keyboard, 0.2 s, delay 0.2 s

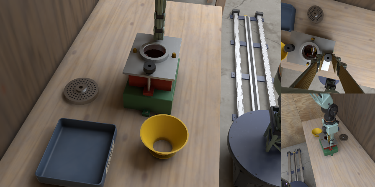R 66 542 824, 0 100 0, 10 0 100, 34. Camera 1555, 1 72 70, 100 -1 0

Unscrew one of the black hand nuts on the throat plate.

> z15
